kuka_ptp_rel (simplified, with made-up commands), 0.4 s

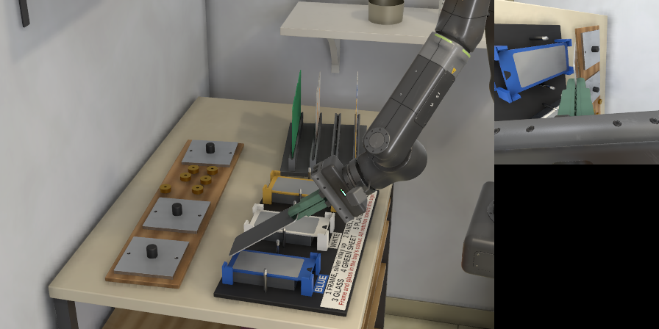R joints -52 33 108 75 -31 44, 456 293 156, 79 19 -58, 57 10 81, 1. Torso joints 469. Base. Camera 17 1526 948, 35 -81 -47, -92 -39 -2

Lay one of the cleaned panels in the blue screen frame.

PTP_REL {A1 -1.71, A2 1.12, A3 -2.97, A4 9.43, A5 -3.96, A6 -6.46}
GRIP(0.0)
